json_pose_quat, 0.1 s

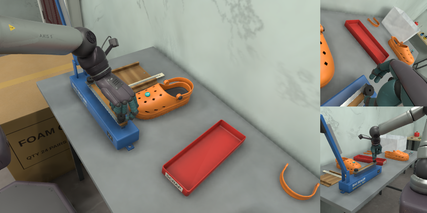R 453 -218 926, 0 1 -100, 33 -94 -1, 38, tips 15 20 124, 24 73 126, 6 73 125, -10 40 66, -21 39 60. Camera 144 -644 1468, 54 47 -70, 73 -68 9
{"arm": {"position": [0.453, -0.218, 0.926], "rotation": [0.003, -0.986, -0.166, -0.001], "gripper": 0.038, "thumb": [0.015, 0.020, 0.124], "index": [0.024, 0.073, 0.126], "middle": [0.006, 0.073, 0.125], "ring": [-0.010, 0.040, 0.066], "little": [-0.021, 0.039, 0.060]}}

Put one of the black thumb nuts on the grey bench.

{"arm": {"position": [0.449, -0.217, 0.918], "rotation": [0.000, -0.999, -0.053, 0.002], "gripper": 0.039, "middle": [0.006, 0.074, 0.126], "little": [-0.021, 0.038, 0.060]}}
